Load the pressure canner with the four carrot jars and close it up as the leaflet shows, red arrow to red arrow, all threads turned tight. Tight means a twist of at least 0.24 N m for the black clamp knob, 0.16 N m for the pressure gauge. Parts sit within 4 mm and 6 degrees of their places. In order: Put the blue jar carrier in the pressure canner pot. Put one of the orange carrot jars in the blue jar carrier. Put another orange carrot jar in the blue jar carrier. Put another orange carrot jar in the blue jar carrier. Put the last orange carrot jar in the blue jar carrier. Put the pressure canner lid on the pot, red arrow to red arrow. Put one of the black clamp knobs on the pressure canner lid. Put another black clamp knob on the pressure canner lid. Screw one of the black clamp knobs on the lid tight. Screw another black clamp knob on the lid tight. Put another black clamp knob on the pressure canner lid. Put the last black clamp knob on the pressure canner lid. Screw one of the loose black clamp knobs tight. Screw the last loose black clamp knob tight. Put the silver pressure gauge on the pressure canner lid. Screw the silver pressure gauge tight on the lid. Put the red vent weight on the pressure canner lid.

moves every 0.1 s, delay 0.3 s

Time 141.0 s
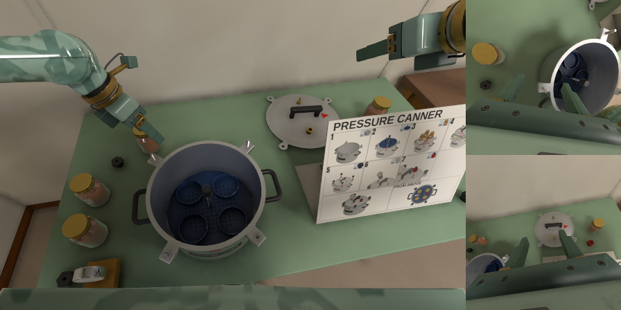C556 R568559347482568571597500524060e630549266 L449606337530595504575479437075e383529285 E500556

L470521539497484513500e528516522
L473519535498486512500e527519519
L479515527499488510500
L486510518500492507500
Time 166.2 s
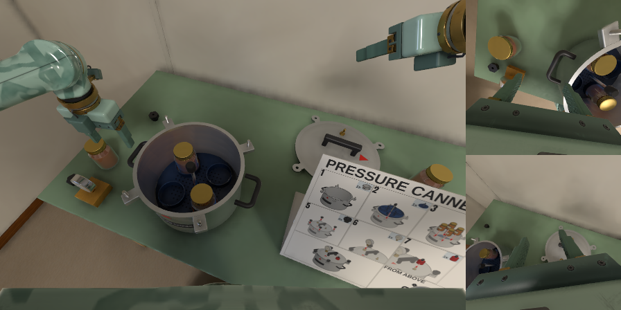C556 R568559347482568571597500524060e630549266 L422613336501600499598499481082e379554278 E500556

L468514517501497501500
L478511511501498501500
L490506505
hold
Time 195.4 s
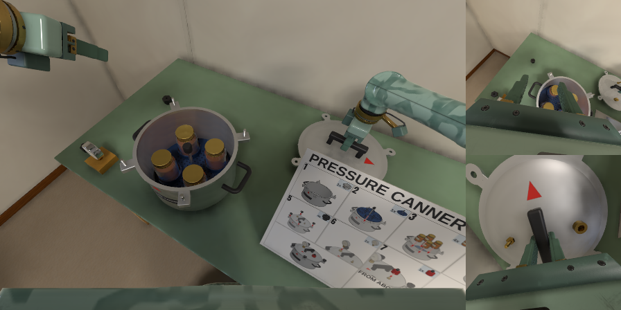C556 R589637351500600499441499419022e611563285 L433559347518568571597500476059e368543264 E500556

R499438501502505501500
R499438501502505500500
R497438501501506500500
R491440500501507500500
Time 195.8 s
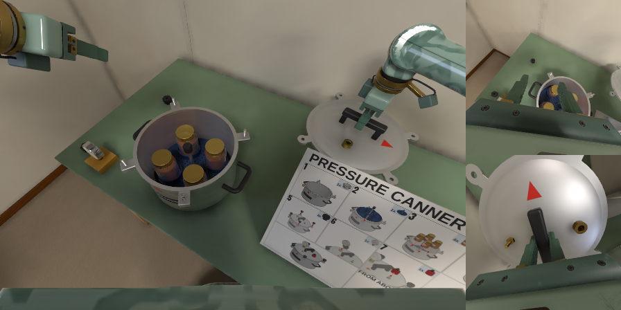C556 R589612351500600498434499425022e615552285 L433560347518568571597500476059e369543264 E500556

R483442499502509500500
R470449496502511501500
R459459494501512501500
R451471494501513500500
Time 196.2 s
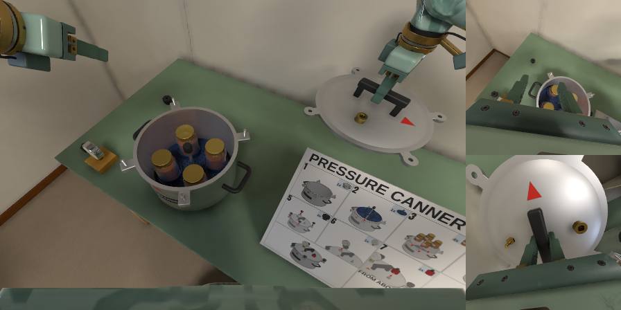C556 R588589351500600498427499432022e616541286 L433560347518568571597500476059e369543264 E500556

R446481493501514500500
R444489492501514501500
R444493491501513501500
R444495491500512500500
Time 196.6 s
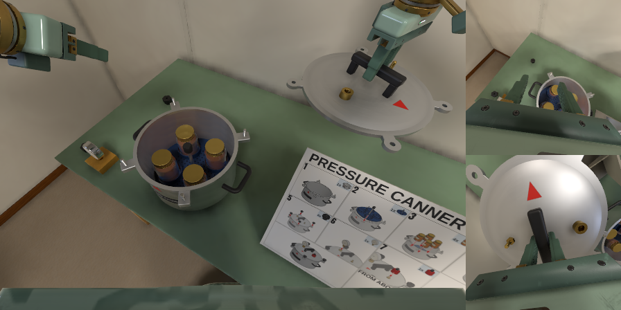C556 R572573349500600499415500447022e611531290 L433560347518568571597500476059e369543264 E500556

R444496491500512500500
R444495492501513501500
R444495491501513501500
R446495491500513500500
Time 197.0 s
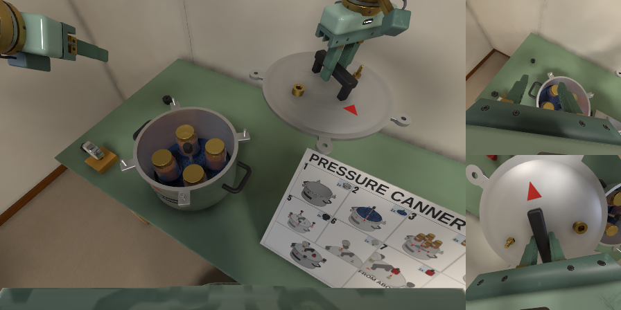C556 R549572346500600500406500467022e601526297 L433560347518568571597500476059e369543264 E500556

R446496491500513500500
R446497491500513500500
R447501491500513501500
R454514493500513501500
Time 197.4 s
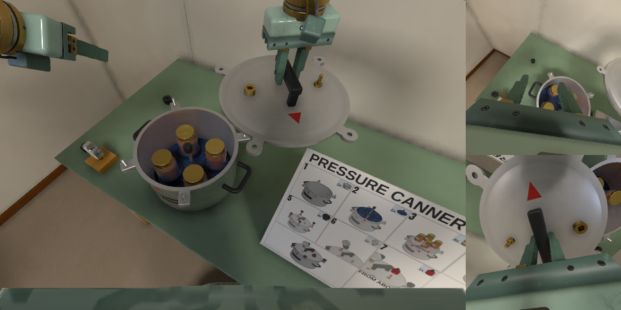C556 R525573343500600500401500488022e585521304 L433560347518568571597500476059e369543264 E500556

R464526494501512500500
R480528496500508500500
R493522498500505500500
R500511499
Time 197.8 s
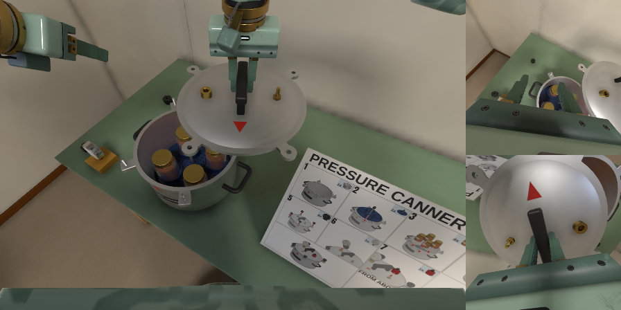C556 R503577340500600500400500509022e568520307 L433560347518568571597500476059e369543264 E500556

hold
hold
hold
hold
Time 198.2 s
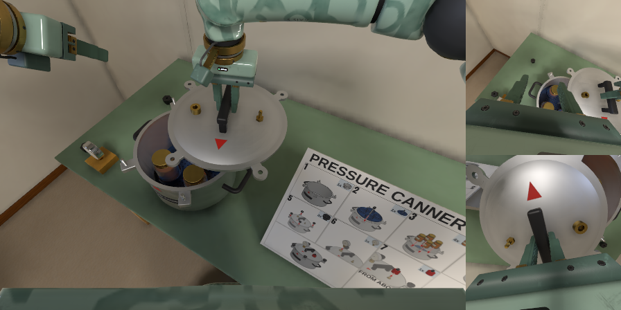C556 R497588339500600500402500518022e562525308 L433560347518568571597500476059e369543264 E500556

hold
R501495499
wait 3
B500504497
B499510493
B498518488
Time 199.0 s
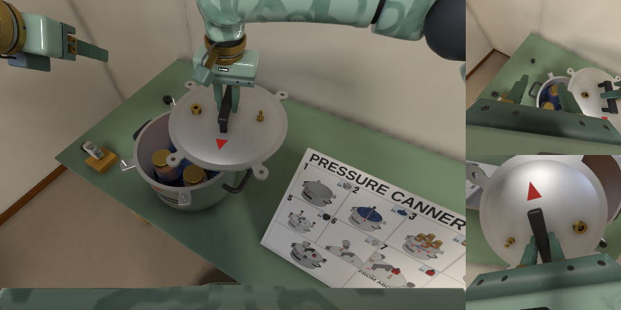C556 R498588339500600500402500518022e562525308 L433560347518568571597500476059e369543264 E500556

B497525483
B497531478
B497536475
B497542471
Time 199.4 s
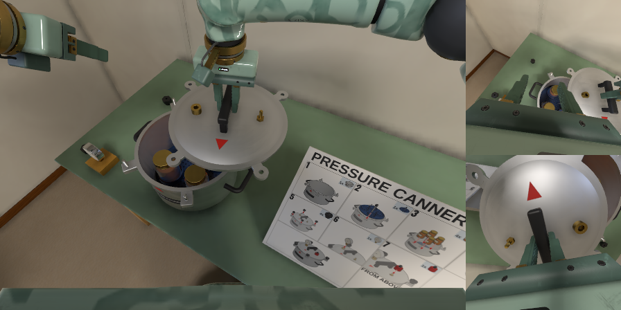C556 R497588339500600500402500518022e562525308 L433560347518568571597500476059e368543264 E500556

R500495499 B496546469
B496548467
B496550465
B496550465
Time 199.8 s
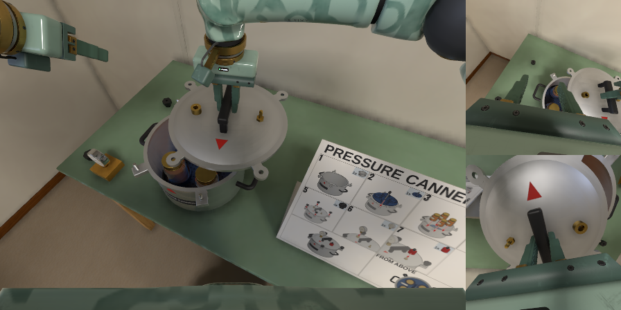C556 R497588339500600500402500518022e562525308 L433559347518568571597500476059e368543264 E500556

B496549466
B496548467
B496545469
B496541472
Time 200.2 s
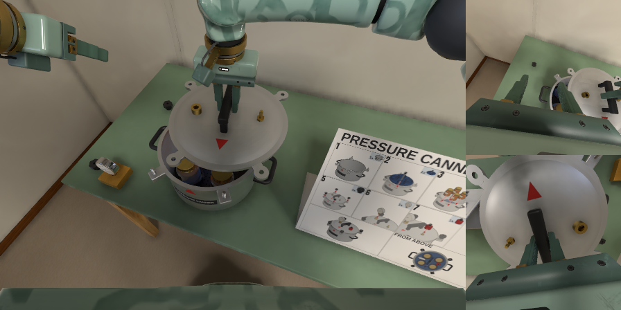C556 R498588339500600500402500518022e563525308 L433560347518568571597500476059e369543264 E500556

B497535476
B497530479
B498523484
B498517489
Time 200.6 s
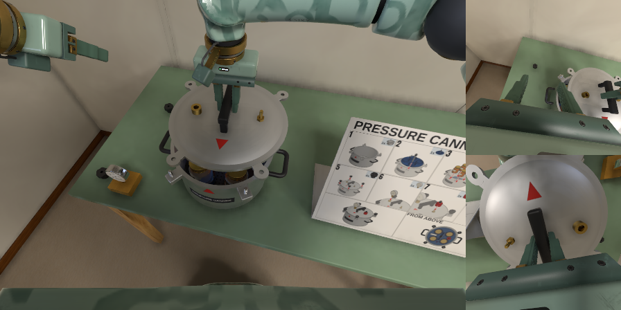C556 R498588339500600500402500518022e563525308 L433560347518568571597500476059e369543264 E500556

B499509494
hold
hold
hold
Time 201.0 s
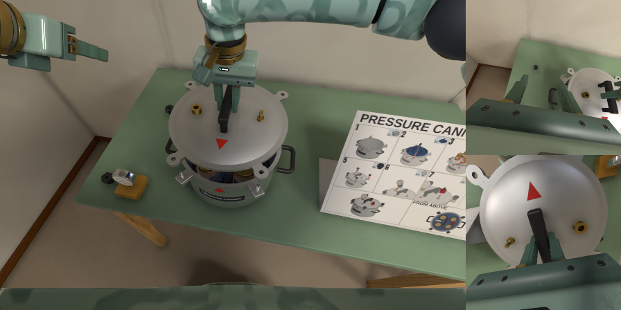C556 R498588339500600500402500518022e563525308 L433560347518568571597500476059e369543264 E500556

hold
hold
R500507500
R501519501500501500500
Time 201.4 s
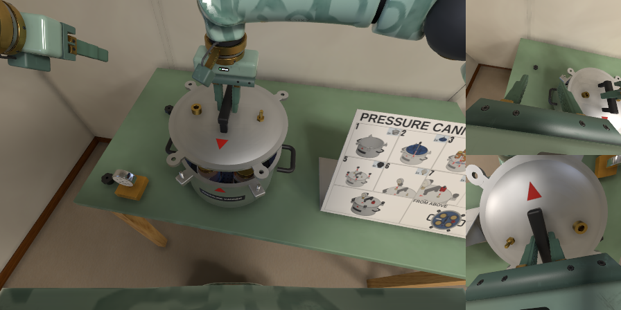C556 R498588339500600500402500518022e562525308 L433560347518568571597500476059e368543264 E500556

R501523500
R500518500
R500509499
hold
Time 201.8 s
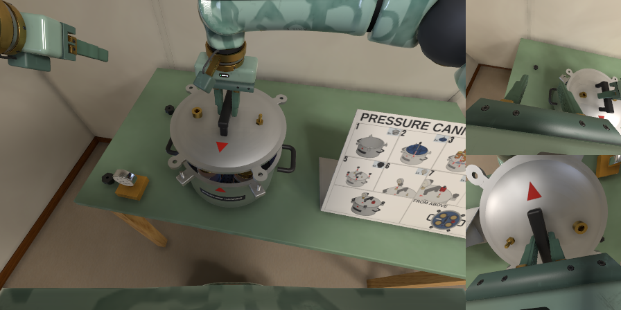C556 R498593340500600500402500518022e562528309 L433560347518568571597500476059e369543264 E500556

R500495498
hold
hold
hold
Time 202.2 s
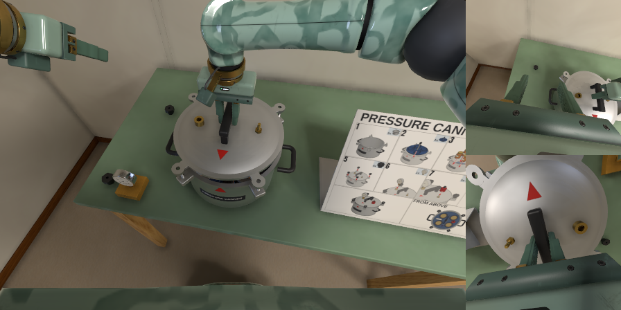C556 R498599340500600500402500519022e562532309 L433560347518568571597500476059e369543264 E500556

hold
R501496499
R503497499498500501500
R504498499
R503500500
R501501499
R500501498
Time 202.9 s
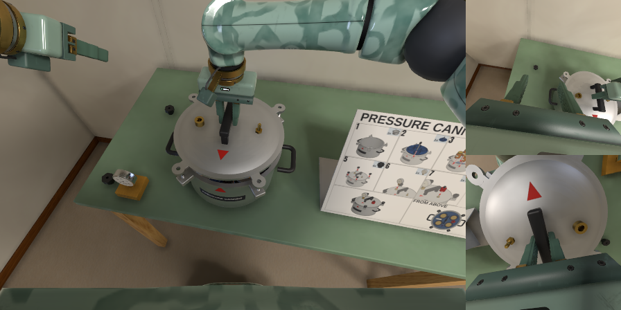C556 R498600340500600499402500518022e562533309 L433560347518568571597500476059e369543264 E500556

R500500499
R500501499
R500501499
R501501499
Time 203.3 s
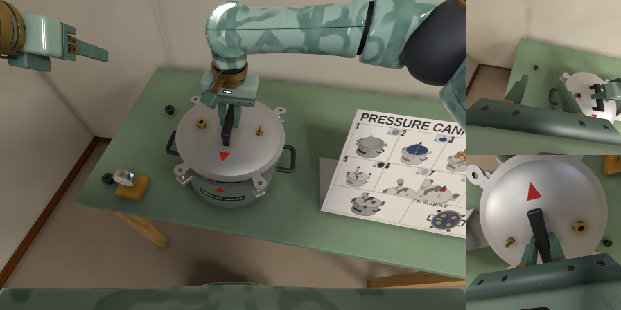C556 R499602340499600498402500519022e563534309 L433560347518568571597500476059e369543264 E500556

R501500499
R500501499
R500501499
R500501498
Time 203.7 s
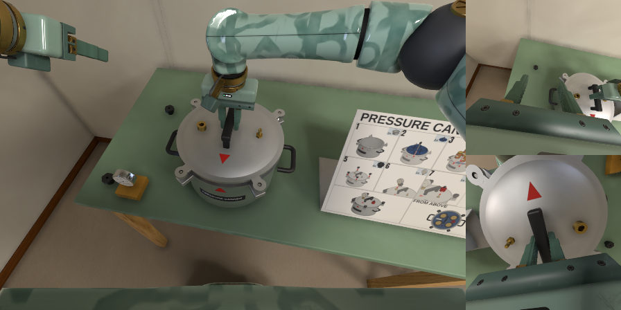C556 R499604340500600498402500518022e563536309 L433560347518568571597500476059e369543264 E500556

R500501499
R500501499
R501501499
R501500498
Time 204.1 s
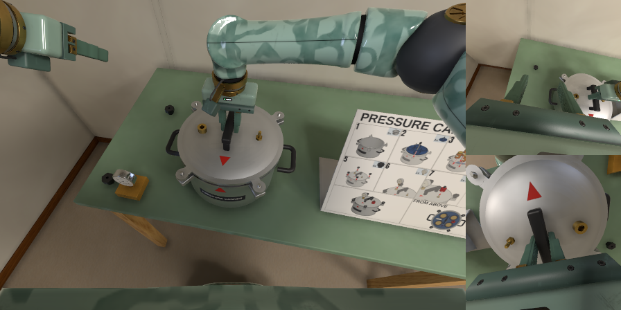C556 R499607340499600498402500519022e563537309 L433560347518568571597500476059e369543264 E500556

R500499498499501500500
R500499499
hold
hold
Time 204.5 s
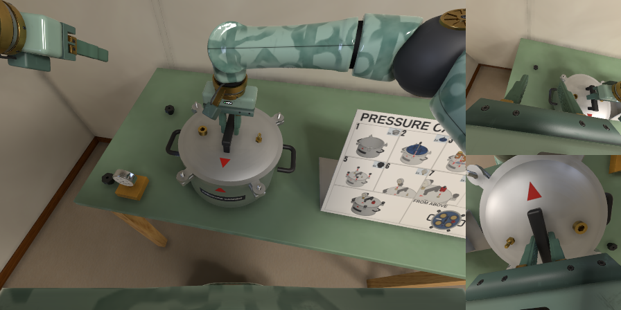C556 R499609340499600498402500518022e563538309 L433560347518568571597500476059e369543264 E500556

R500496499500500500500
hold
hold
hold
hold
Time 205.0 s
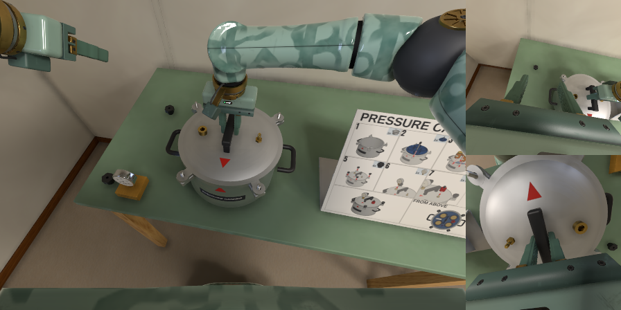C556 R499609340499600498402500519022e562538309 L433560347518568571597500476059e369543264 E500556

hold
R500500499500500500518
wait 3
R501492500 L498506498498498498500
R501479500 L494517496494494496500
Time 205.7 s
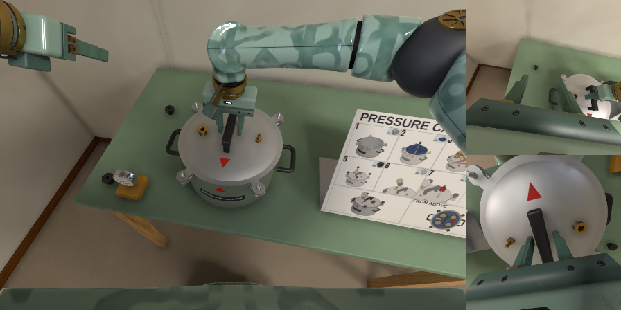C556 R499609340499600498402500519040e562539310 L433559347518568571597500476059e369543265 E500556

R503466499 L490529493489490493500
R507458497500498500500 L486539491486486490500
R520465493500496500500 L484546490484483489500
R537484487499494500500 L483547489484482490500
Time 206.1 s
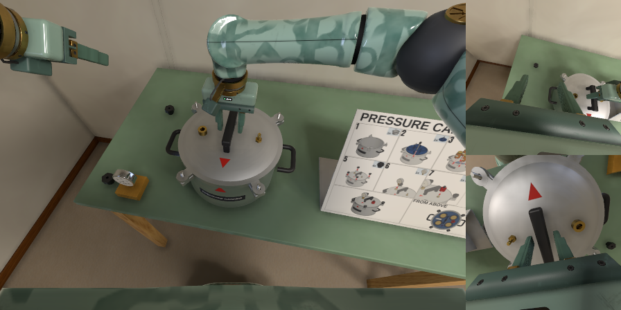C556 R499605340499600498402500519040e563536310 L432563346517570569598496480059e368543264 E500556

R549498483499493500503 L484547489483481491500
R553503482500493500500 L484546489483480493500
R552504482500493499500 L484545489484480494500
R552504482499493499500 L483546488485480494500
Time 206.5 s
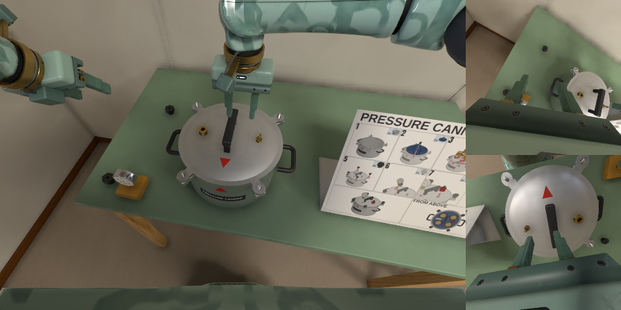C556 R508592338499600498401499513040e573528308 L425582343514582555598479505059e368546260 E500556

R553504482499493499500 L483547488485479495500
R553504481499493500500 L484546489485479496500
R553505481499492500503 L483546489485478497500
R552505482500493499500 L483544489486478499500
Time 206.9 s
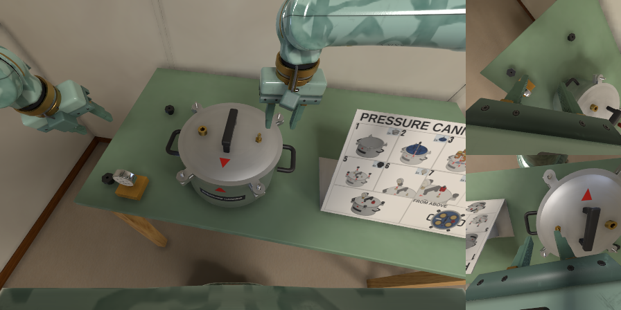C556 R530593330499600499400499503043e595528301 L418602338510592538588475540059e368550260 E500556

R551504482500493499500 L483544489486478500500
R552504482499493499500 L484544489487478501500
R553504482499493499500 L486538490489481501500
R552504481499493499500 L489528492491486502500
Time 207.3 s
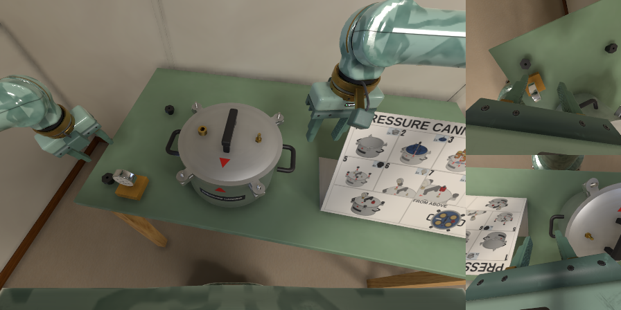C556 R552595322499600499400499492046e614531288 L411623333505598518569483571059e370555262 E500556

R551504481500493500503 L493516496495492502500
R552504482500493500500 L497506498498497501500
R552504482499493499503 L499500499500499500500
R552503482499493499500 L500499500
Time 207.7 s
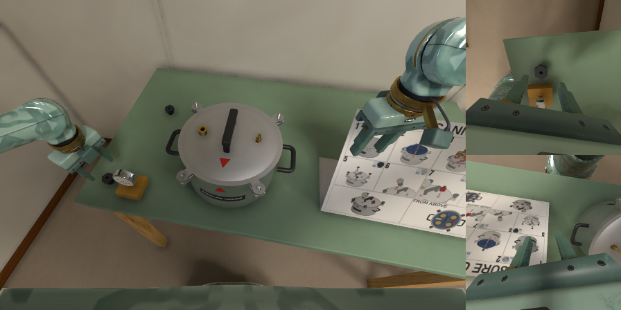C556 R574596315500600499402500482046e629534269 L405639329501600502546498589059e374561266 E500556

R552503482500493499500
R551504482500493499500
R551504482500493500503
R551503482500493500500
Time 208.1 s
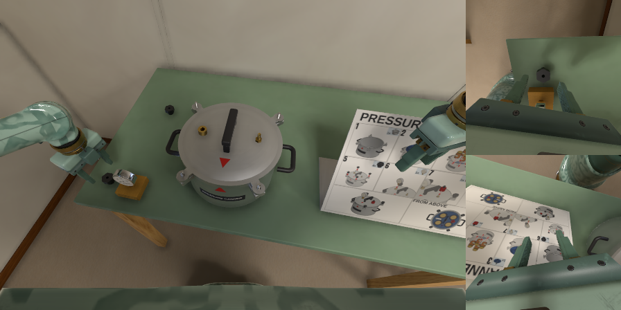C556 R596598307500600499404499472050e637537248 L404641329500600500543500590059e374562267 E500556

R551503482500493499500
R551503482500493499500
R551503482500493499500e499504477
R551503483500493500500e498506481 Le500497502
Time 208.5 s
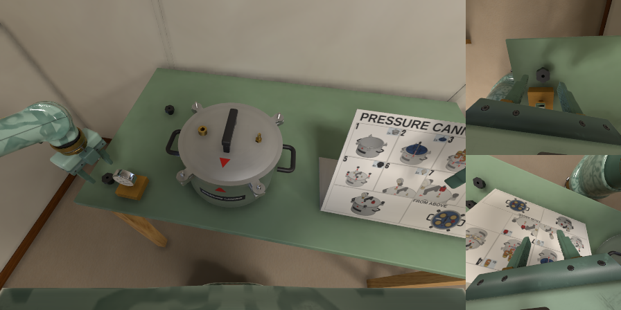C556 R618599300499600499408499461053e639538231 L404641329500600500544500590059e374562267 E500556

R551503483500493500503e498505485
R551503482500493499500e499503489
R550506482500493499500e499503493
R549509483500493499500e501502498
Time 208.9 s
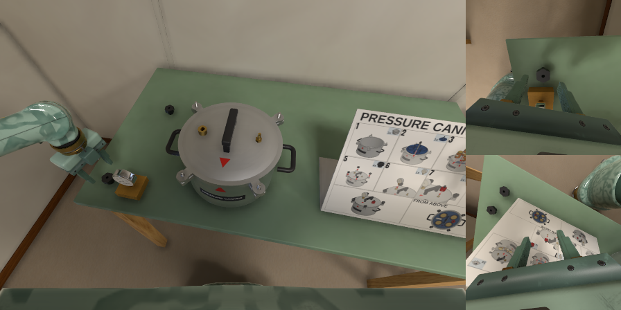C556 R640600292499600499412499452053e638539220 L404641329500600500544500590059e374561267 E500556

R547517484500492499500e501502503
R542527486500492499500e501504508 Le500501499
R533538489500493499503
R522545494501494500500
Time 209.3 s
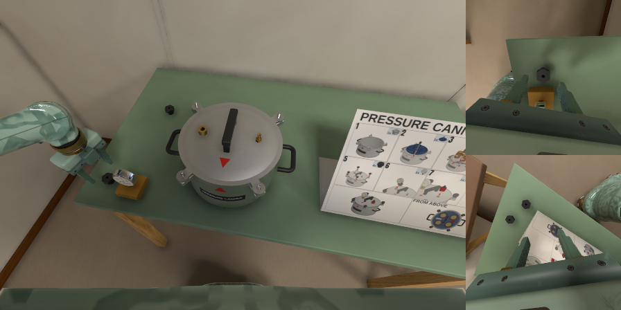C556 R662603284499600499418499443056e638541217 L404641329500600500544500590059e374561267 E500556

R513550497500495499500
R506551499500496499500
R502546500501496499500
R500535501
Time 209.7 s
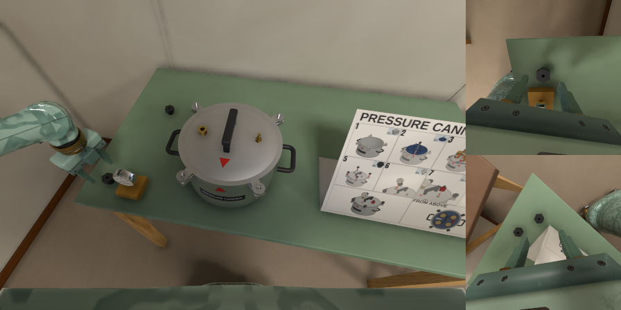C556 R676619279499600499424499435059e638542223 L404641329500600500544500590059e374562267 E500556

R499522500
R499509500500499500500
R500502500
hold
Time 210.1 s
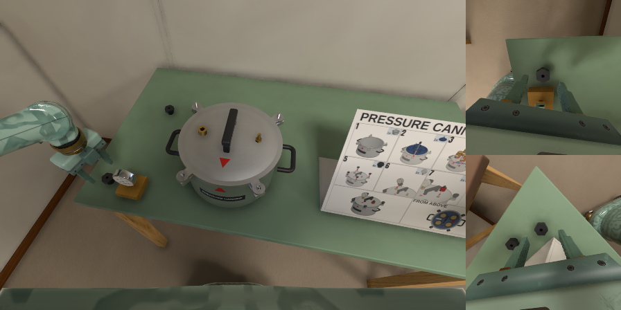C556 R678638279500600500428499431059e639542234 L404641329500600500544500590059e374561267 E500556

hold
hold
hold
hold
